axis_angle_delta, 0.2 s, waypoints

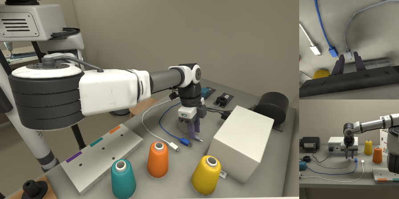R 674 -213 32, 19 -22 -96, 76 65 0, 30. Base. Camera 435 -561 436, 16 81 -56, 98 -18 1

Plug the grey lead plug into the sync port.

position: 0.3 -0.3 -1.4; rotation: -0.16 -0.89 -0.43 0.2
base: 0.0 0.0 0.0
